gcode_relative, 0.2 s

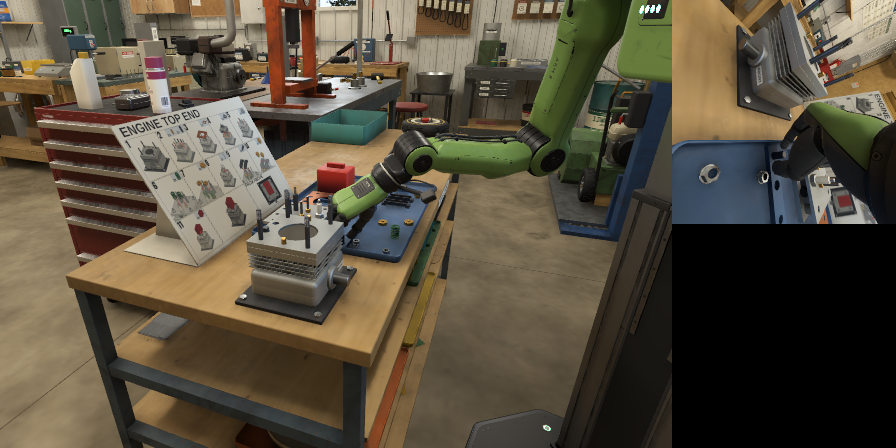R 473 -288 854, 16 -41 -90, 96 26 5, 11, tips 15 28 124, 15 66 125, 7 43 74, -10 40 66. Base. Camera 669 476 1240, -21 -89 -42, -97 23 -1

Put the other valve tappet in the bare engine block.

G91 G1 X0.0 Y0.0 Z0.0 A0.0 B0.0 C0.0 S6.9
M100 (thumb) -0.1 5.0 0.0
M100 (index) 0.1 -3.2 0.0
